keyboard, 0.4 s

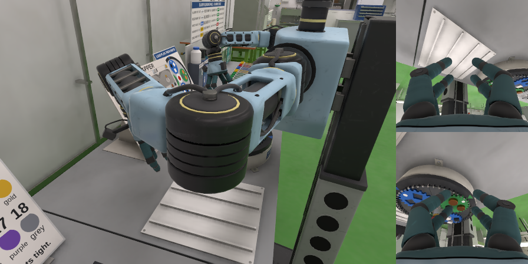R 108 358 1041, 21 94 -27, 79 0 62, 37, tips 19 -27 131, 19 27 131, -19 27 131, -19 -27 131. L -79 348 520, 33 94 9, -27 0 96, 34, tips 19 25 131, 19 -25 131, -19 -25 131, -19 25 131. Base. Camera 503, 1 47 88, 100 -3 0

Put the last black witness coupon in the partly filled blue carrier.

R> d1 w1 x1 L> d1 x1 B 5 -1 1.8
